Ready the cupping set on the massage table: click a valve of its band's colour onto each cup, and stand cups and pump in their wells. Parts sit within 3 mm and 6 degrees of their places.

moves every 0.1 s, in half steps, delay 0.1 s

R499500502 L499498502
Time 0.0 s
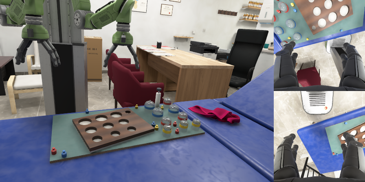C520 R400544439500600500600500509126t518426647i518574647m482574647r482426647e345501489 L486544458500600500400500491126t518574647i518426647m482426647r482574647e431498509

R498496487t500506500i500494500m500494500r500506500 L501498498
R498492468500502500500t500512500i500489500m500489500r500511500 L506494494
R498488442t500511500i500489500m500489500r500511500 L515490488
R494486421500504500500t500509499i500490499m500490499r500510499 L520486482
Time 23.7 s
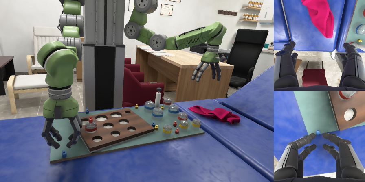C520 R451589367500600501598500519019t518482647i518517647m482517647r482483647e433528442 L602562492500600500408500461126t518574647i518426647m482426647r482574647e535520523

R498526496
R499508502
hold
hold
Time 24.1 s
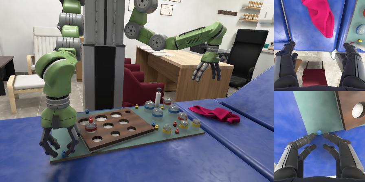C520 R450594365500600500598500519019t518482647i518517647m482517647r482483647e433528441 L602562492500600500408500461126t518574647i518426647m482426647r482574647e535520523

hold
hold
R500512500
R500524500t500503500i500497500m500497500r500503500
R499524502t500505500i500495500m500495500r500506500
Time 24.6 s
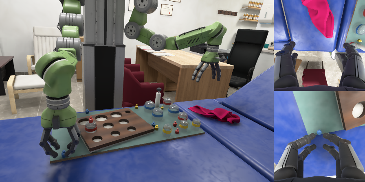C520 R451595365500600500598500519019t518482647i518517647m482517647r482483647e433528441 L602562492500600500408500461126t518574647i518426647m482426647r482574647e535520523

R499514502t500505500i500495500m500495500
R497506501t500505500i500495500m500495500r500506500
Rt500505500i500495500m500495500r500506500
Rt500505500i500495500m500495500r500506500
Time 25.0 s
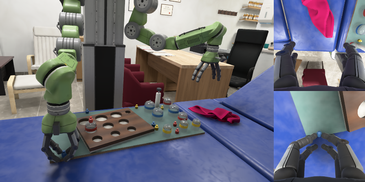C520 R451599365500600500598500519009t518488647i518512647m482512647r482488647e433528440 L602562492500600500408500461126t518574647i518426647m482426647r482574647e535520523

Rt500499500i500500499m500495500r500506500
Rt500502499i500497498m500499499r500502499
Rt500507497i500489496m500492497r500508496
Rt500508497i500489496m500492496
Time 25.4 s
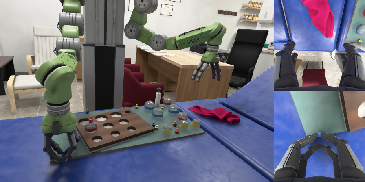C520 R450599365500600500598500519007t518489647i518512647m482508647r482494647e433528440 L602562492500600500408500461126t518574647i518426647m482426647r482574647e535520523

Rr500508496
Rt500508497i500488496m500491496r500509496
R501496503t500509496i500487495m500490495r500510495
R502480504t500510496i500486494m500489495r500511495
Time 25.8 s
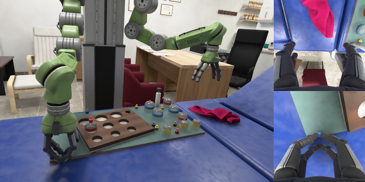C520 R450599365500600500598500519004t518490647i518511647m482507646r482495646e433528440 L602562492500600500408500461126t518574647i518426647m482426647r482574647e535520523

R506462509t500511495i500484493m500488494r500513494
R521440520i500483492m500487493r500514493
R536430536t500512494i500482491m500485492r500515492
R555432552t500513494i500481491m500484492r500516492
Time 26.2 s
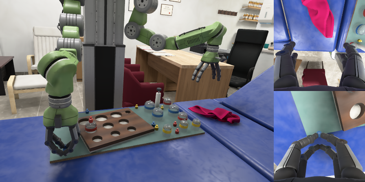C520 R452592367500600500598500519004t518491647i518510647m482506646r482495646e433529442 L602562492500600500408500461126t518574647i518426647m482426647r482574647e535520523

R567442562t500514493i500480490m500483491r500517490
R578454571502500501500
R581466575
R583480579
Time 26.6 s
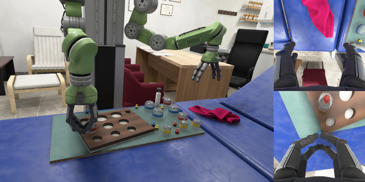C520 R466580379500600499598500519003t518491646i518510647m482506645r482496645e438531450 L602562492500600500408500461126t518574647i518426647m482426647r482574647e535520523

R583490579
R586496578
R586498578
R584500577
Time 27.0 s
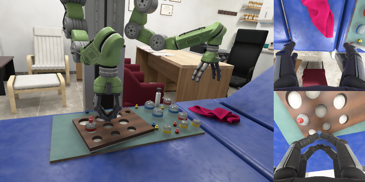C520 R483577395499600499598501519003t518491646i518510647m482506645r482496645e443533458 L602562492500600500408500461126t518574647i518426647m482426647r482574647e535520523

R581500578
R583500579
R583498579
R584498577
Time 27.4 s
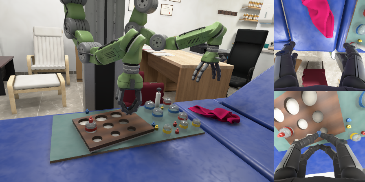C520 R498577408499600499598501519003t518491646i518510647m482506645r482496645e450534465 L602562492500600500408500461126t518574647i518426647m482426647r482574647e535520523

R581500578
R582498576
R580500577
R576504572
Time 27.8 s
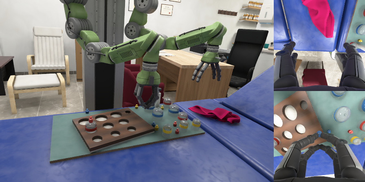C520 R518577426499600500598501519003t518491646i518510647m482506645r482496645e458533470 L602562492500600500408500461126t518574647i518426647m482426647r482574647e535520523

R566510564
R549516546
R532518531
R514514516
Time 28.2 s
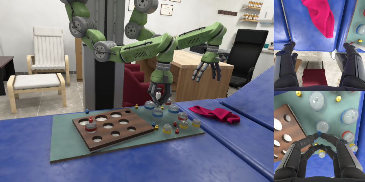C520 R533579439499600500598501519003t518491646i518510647m482506645r482496645e465532473 L603562492500600500408500461126t518574647i518426647m482426647r482574647e535520523

hold
hold
hold
hold
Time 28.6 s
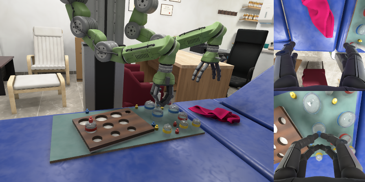C520 R535581441500600500598501519003t518491646i518510647m482506645r482496645e466532474 L602562492500600500408500461126t518574647i518426647m482426647r482574647e535520523

hold
R496496500
hold
hold
hold
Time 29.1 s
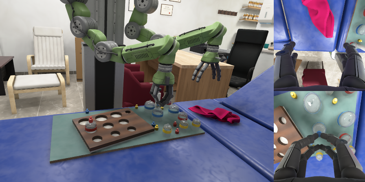C520 R534581441500600500598500519003t518491646i518510647m482506645r482496645e466532474 L602562492500600500408500461126t518574647i518426647m482426647r482574647e535520523

R496502500500500496500
R495506497501500491500
R494512499
R496514500
R497514501
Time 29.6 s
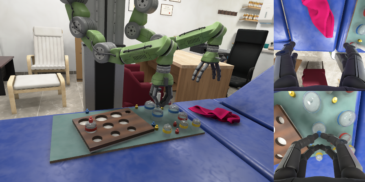C520 R534583440503600500598497519003t518491646i518510647m482506645r482496645e464534474 L602562492500600500408500461126t518574647i518426647m482426647r482574647e535520523

R497514501
R496520502
R493522503
R492524502
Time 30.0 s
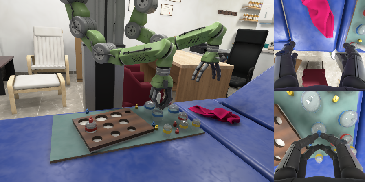C520 R534585440504600500598496519003t519491646i518510646m482506645r482496645e464534474 L602562492500600500408500461126t518574647i518426647m482426647r482574647e535520523

R490526501500500500500
hold
hold
R492524502
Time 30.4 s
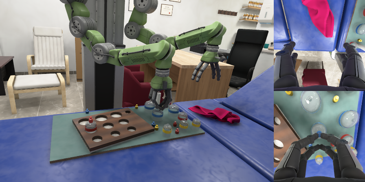C520 R534586441505600501598495519003t518492646i518510646m482506645r482496645e463535474 L602562492500600500408500461126t518574647i518426647m482426647r482574647e535520523

hold
R490520501
R492502502498500503500
R487478502499500506500
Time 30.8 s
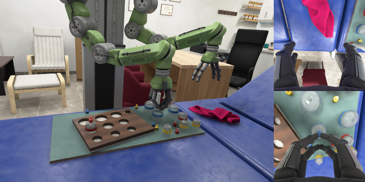C520 R534586441505600501598495519003t519492646i518510645m482506645r482496645e463535474 L602562492500600500408500461126t518574647i518426647m482426647r482574647e535520523

R470450496497500505500
R447430487498500503500
R417446482498500503500
R400468476500500504500
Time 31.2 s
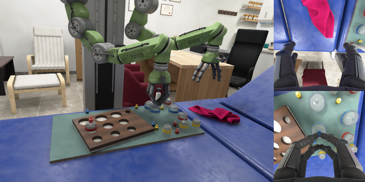C520 R529578439502600500598498519003t518491646i518510646m482506645r482496645e461534474 L603562492500600500408500461126t518574647i518426647m482426647r482574647e535520523

R392488474499500506500
R393496472498500508500
R393500472499500509500
R393500472499500509500
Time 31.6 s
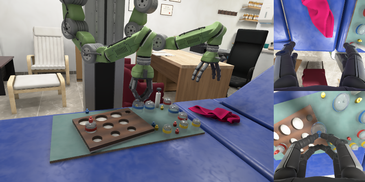C520 R508574434499600499598501519003t518491646i518510646m482506645r482496645e448536476 L602562492500600500408500461126t518574647i518426647m482426647r482574647e535520523

R393500472498500508500
R392502474498500508500
R400508476499500509500
R412512479499500509500
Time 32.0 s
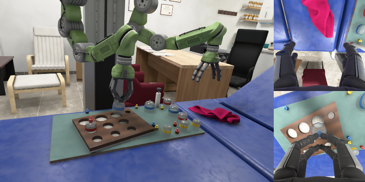C520 R486574428495600498598506520003t518491646i518510646m482506645r482496645e437537480 L602562492500600500408500461126t518574647i518426647m482426647r482574647e535520523

R433516483498500508500
R456518487498500508500
R478512494
hold
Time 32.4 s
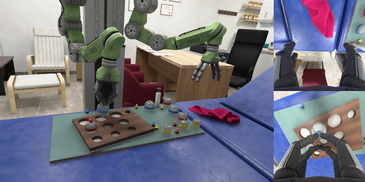C520 R473577425490599497598510519003t518491646i518510646m482506645r482496645e431538483 L602562492500600500408500461126t518574647i518426647m482426647r482574647e535520523

hold
R498500503
R499500502i500479490r500517491
R500500500
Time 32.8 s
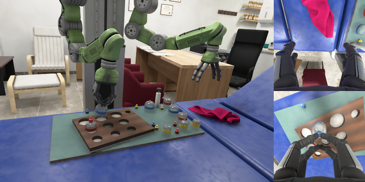C520 R471578424488599497597512519003t518491646i518510646m482506645r482496645e431538483 L602562492500600500408500461126t518574647i518426647m482426647r482574647e535520523

R502498497
R501502498
R500508500
R499512502e499502502
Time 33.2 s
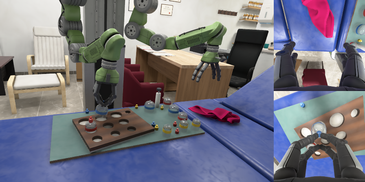C520 R472578424488599497597512519003t518491646i518510646m482506645r482496645e432538482 L602562492500600500408500461126t518574647i518426647m482426647r482574647e535520523

R500510500e500500500
R503508502
R503508502499500497500
R499508502499500495500
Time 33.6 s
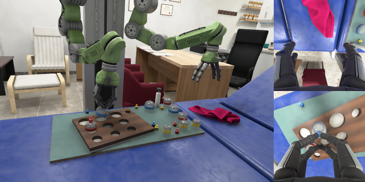C520 R472581424488599497597512519003t518491646i518510646m482506645r482496645e431539482 L602562492500600500408500461126t518574647i518426647m482426647r482574647e535520523

R493508500500500493500
R488506500502500489500
R486504501502500485500
R484504500502500485500
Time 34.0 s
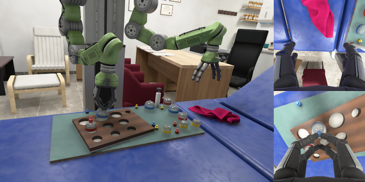C520 R472583424493600497598507519003t518491646i518510646m482506645r482496645e430541484 L602562492500600500408500461126t518574647i518426647m482426647r482574647e535520523

R487506499501500487500
R489506498502500489500
R493504500
hold
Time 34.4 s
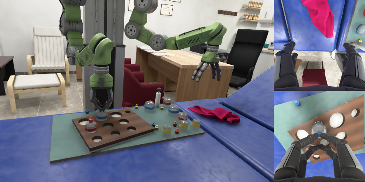C520 R470584424503600499598498520003t518491646i518510646m482506645r482496645e427543486 L602562492500600500408500461126t518574647i518426647m482426647r482574647e535520523

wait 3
R499500502
R499502502
hold
hold
Rt500508497i500488495m500490495r500510495
R499500502t500501500i500499500m500499500r500501500
Rt500499500i500501500m500501500r500499500
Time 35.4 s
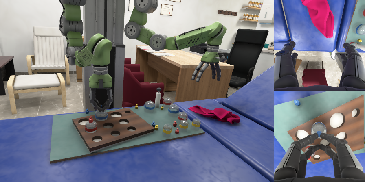C520 R470584424503600499598497520003t518491646i518510646m482506646r482495645e427543486 L602562492500600500408500461126t518574647i518426647m482426647r482574647e535520523

Rt500499500i500502500m500501500r500499500
Rt500498499i500502499m500502499r500498499
R497500501t500498500i500503500m500502500r500498500
R497496501t500493500i500506500m500508500r500491500
R496492502t500492501i500505501m500508501r500491501
R493478507t500495500r500492501
